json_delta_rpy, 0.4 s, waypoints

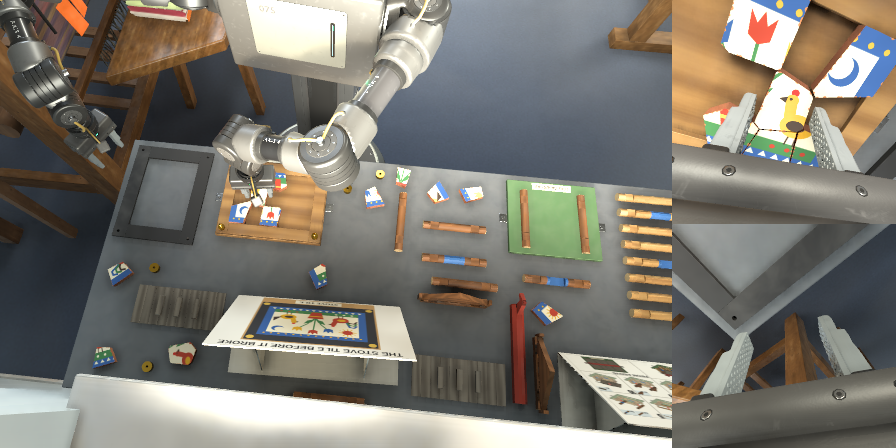R 385 -473 122, 0 0 -100, 94 -34 0, 64. L 379 -77 45, 0 0 -100, 25 -97 0, 53. Base. Camera 840 232 1179, -34 -7 -94, -21 98 1

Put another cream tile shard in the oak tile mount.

{"right": {"position": {"x": -0.2, "y": -0.2, "z": 0.1}, "rotation": {"roll": 0.1, "pitch": 0.0, "yaw": 0.1}}, "left": {"position": {"x": 47.4, "y": 54.4, "z": 38.1}, "rotation": {"roll": 0.0, "pitch": -0.1, "yaw": -15.0}, "grip": 0.63}, "base": {"forward": 0.5, "left": 0.0, "turn_left": 0.1}}
